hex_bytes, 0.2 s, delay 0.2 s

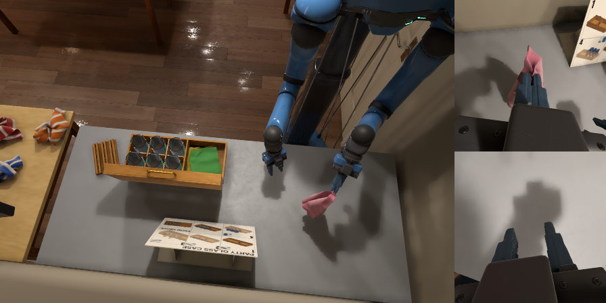R 219 1304 458, 16 93 -34, -91 1 -41, 40. L 403 1102 315, -33 66 -68, -90 0 44, 3. Base. Camera 2255, 0 92 39, 100 0 0

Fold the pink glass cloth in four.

800800800800800800938800800800800800800FFF800800800
